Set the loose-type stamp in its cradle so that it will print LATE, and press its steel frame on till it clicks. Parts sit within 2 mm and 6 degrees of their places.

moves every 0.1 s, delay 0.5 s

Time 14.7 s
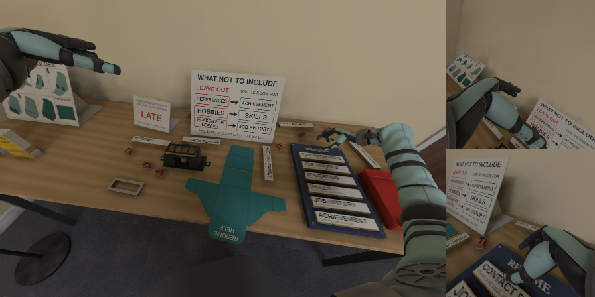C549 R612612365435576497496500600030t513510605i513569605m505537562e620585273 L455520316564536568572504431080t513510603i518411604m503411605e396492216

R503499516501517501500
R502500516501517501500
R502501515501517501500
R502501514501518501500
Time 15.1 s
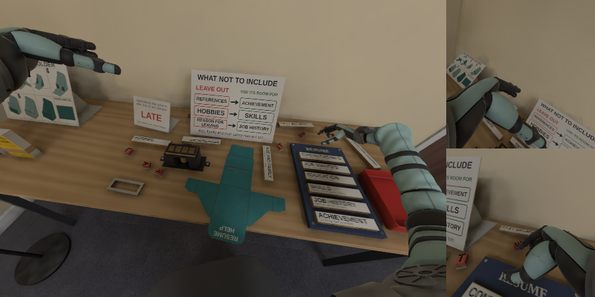C549 R613611372435574514521500598030t513510605i513569605m505537562e621586271 L455520316564536568572504431080t513510603i518411604m503411605e396492216

R501502513501518501500
R499504512501517500500
R498507512501517500500
R497511511501517500500
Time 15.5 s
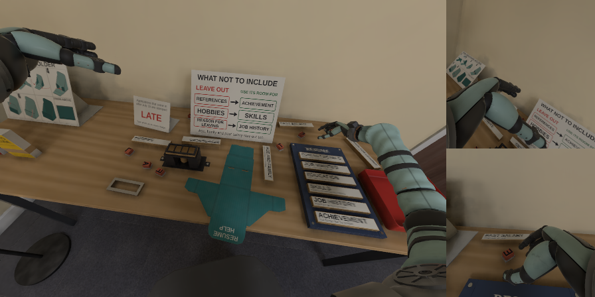C549 R615611380439573531546500589030t513510605i513569605m505537563e620586272 L455520316564536568572504431080t513510603i518411604m503411605e396492216

R495514509501514500500
R495516508501510500500
R497511504
R498503500500502500500
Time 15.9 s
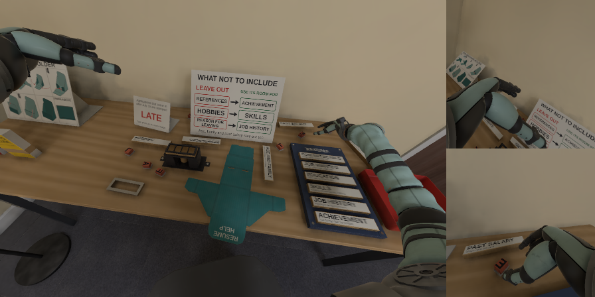C549 R615614386449572547567500574030t513510605i513569605m505537563e617589275 L455520316564536568572504431080t513510603i518411604m503411605e396492216

hold
hold
R496503497t500503500i500497500
R493508497t500505500i500495500
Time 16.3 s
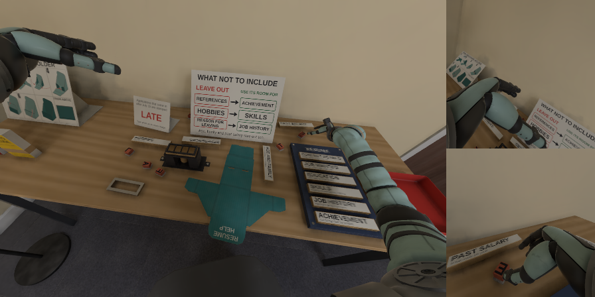C549 R614620391457571556579500561030t513510605i513569605m505537563e611595278 L455520316564536568572504431080t513510603i518411604m503411605e396492216

R491510502i500495500
R491511507
R492510508t500507499i501493499m500500498
R494507507t500501500i500499500m500500499
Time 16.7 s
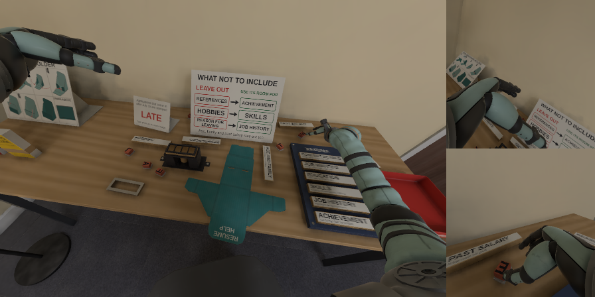C549 R614621391458571557580500560030t513510605i513569605m505537563e610595277 L455520316564536568572504431080t513510603i518411604m503411605e396492216

R496505504t500506499i500494500m500500499
R497502502t500498500i500502501m500500501
hold
R500499499
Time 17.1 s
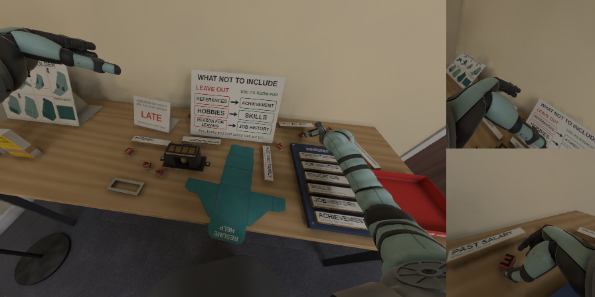C549 R610627393458571557580500560023t513515605i513564605m505537562e606597280 L455520316564536568572504431080t513510603i518411604m503411605e396492216

hold
hold
Rt500503500i500497500
Rt500505500i500495500
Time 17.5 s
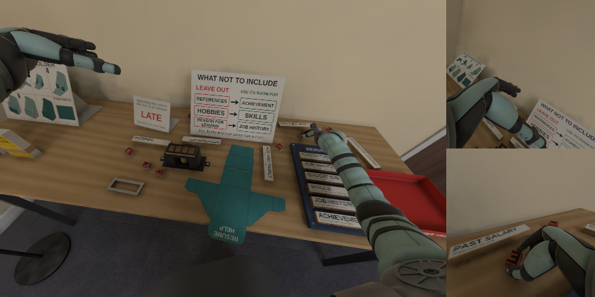C549 R609629395458571557580500560018t513518604i513561605m505536562e605598281 L455520316564536568572504431080t513510603i518411604m503411605e396492216

Ri500494500
Rt500504500i500494500
R499498499t500499500i500498499
Rt500504499i500494498
Rt501510498i501490497m500500497
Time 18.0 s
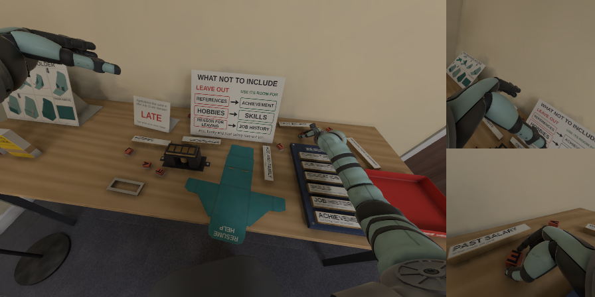C549 R609629395458571557580500560019t513517604i513561606m505537562e605598282 L455520316564536568572504431080t513510603i518411604m503411605e396492216

Rt501515497i501488497
R499495499t501514497
R497479498500499500500i502487497m500500497
R493462497499498500500
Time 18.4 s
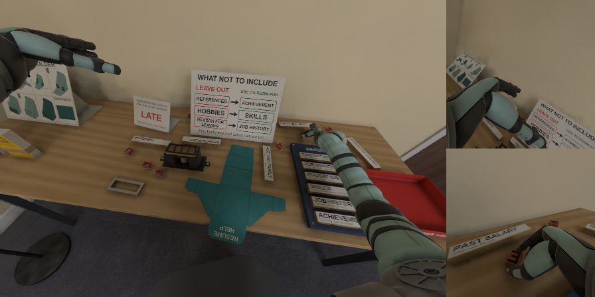C549 R609629395458571557580500560015t513519604i513557605m505537562e605598282 L455520316564536568572504431080t513510603i518411604m503411605e396492216

R483455495499495499500m500500497
R473455493498492500500m500500497
R464461490498491500500
R458468488498491500500
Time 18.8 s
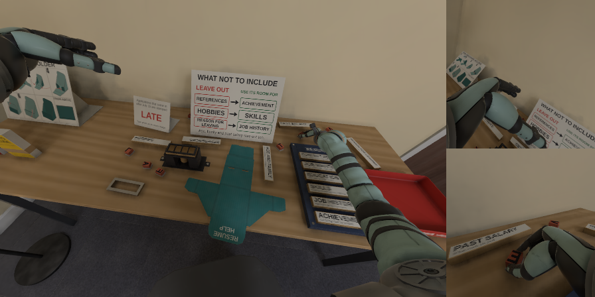C549 R608628395458571556580500560013t513521604i512556605m505537559e605597281 L455520316564536568572504431080t513510603i518411604m503411605e396492216

R453474487498491500500m500501498
R450479487498492500500
R449482487499493500500e493500508
R449484486499493500500
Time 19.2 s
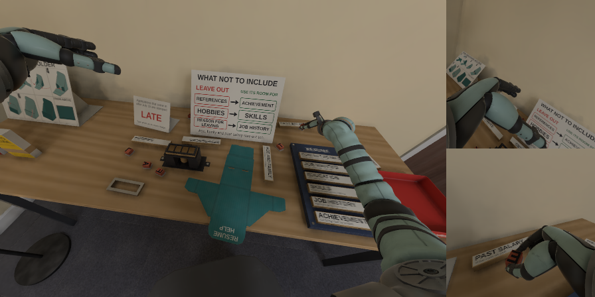C549 R600610393454572551575501566013t513521604i513556605m505537555e609594281 L455520316564536568572504431080t513510603i518411604m503411605e396492216

R449486485498493500500
R448487486498493500500
R448489486499493500500
R448490486499493500500
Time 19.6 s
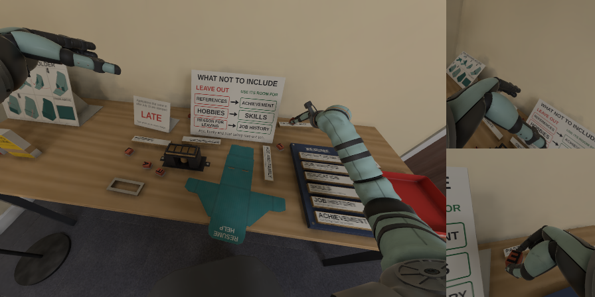C549 R579600387449574544567502574013t513521604i513556605m505538553e607594283 L455520316564536568572504431080t513510603i518411604m503411605e396492216

R448491485498494500500
R448491485498494500500
R448492485499494500500
R448493485499494500500
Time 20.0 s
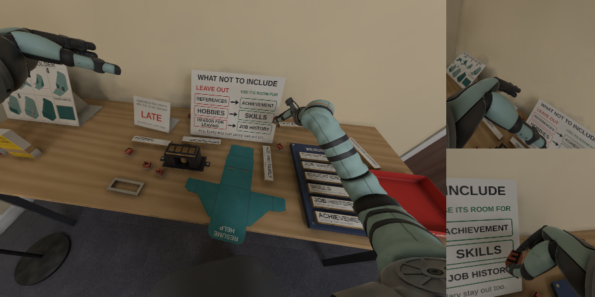C549 R557595381446575537559503581013t513521604i513556605m505538553e601595288 L455520316564536568572504431080t513510603i518411604m503411605e396492216

R448494486499494500500
R449494486499494500500e470498514
R449495485499494499500e469497513
R450496485499494499500e467497511
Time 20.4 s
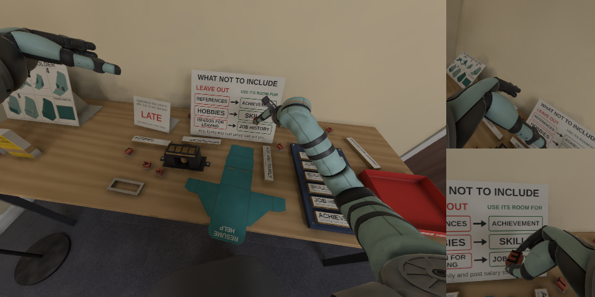C549 R534592374443576531552505585013t513521604i513556605m505538553e590597295 L455520316564536568572504431080t513510603i518411604m503411605e396492216

R449496486499494500500e466497510
R449497486499493500500e465495508
R449498485499493500500e465494507
R449499485499493500500
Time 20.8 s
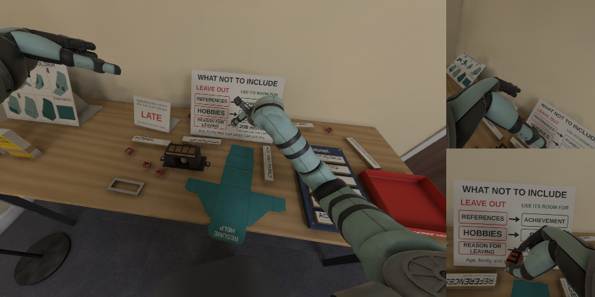C549 R511590368441577525544505589013t513521604i513556605m505538553e576596301 L455520316564536568572504431080t513510603i518411604m503411605e396492216

R449501485499493499500
R450503486499492499500
R452508486498490499500e477485506
R457514488498489499500e484482508
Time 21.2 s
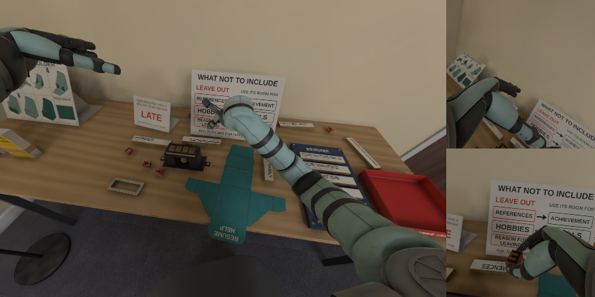C549 R488589362440578517536507593013t513521604i513556605m505538553e560594304 L455520316564536568572504431080t513510603i518411604m503411605e397492216

R470520492499491500500e492489505
R483522495499494500500e500493505
R494514497e503495504
hold
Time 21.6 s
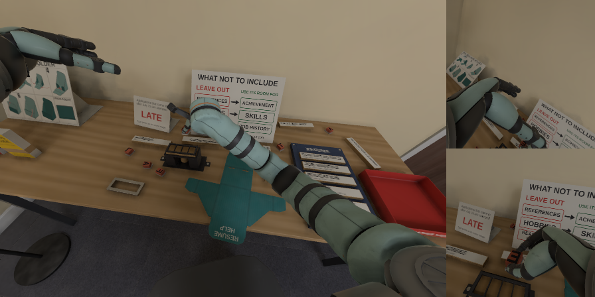C549 R465591355440580509525508597013t513521604i513556605m505538553e546590306 L455520316564536568572504431080t513510603i518411604m503411605e397492216

hold
hold
hold
hold
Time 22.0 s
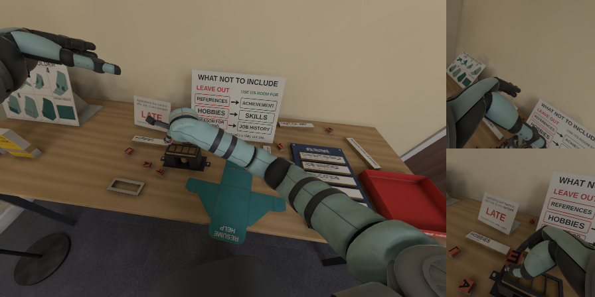C549 R453600352441581500514510599013t513521604i513556605m505538553e544586308 L455520316564536568572504431080t513510603i518411604m503411605e397492216

R502499500
R503499500
hold
hold
hold
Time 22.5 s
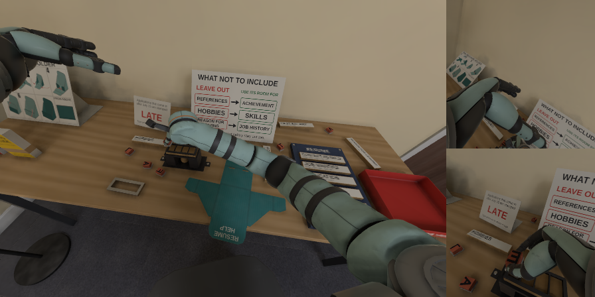C549 R453601352441580500513510599013t513521604i513556605m505538553e545586308 L455520316564536568572504431080t513510603i518411604m503411605e397492216

R503502500500500501500
R504505500
R504507500501501501500
R503508499
R501507499500500500500
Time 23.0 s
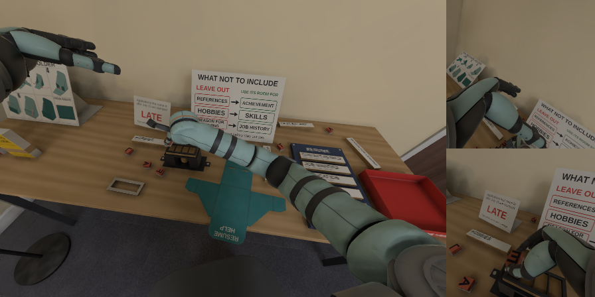C549 R453601352441581500513510599013t513521604i513556605m505538553e545586308 L455520316564536568572504431080t513510603i518411604m503411605e397492216

R500505499
R501503499
R501502499
R500500501
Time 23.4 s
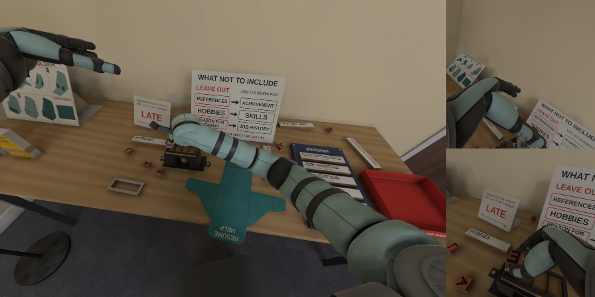C549 R454604352440580501514509599013t513521604i513556605m505538553e546588307 L455520316564536568572504431080t513510603i518411604m503411605e397492216

R500499502
R500499501502500503500
R501500499504500505500
R503501498506499507500
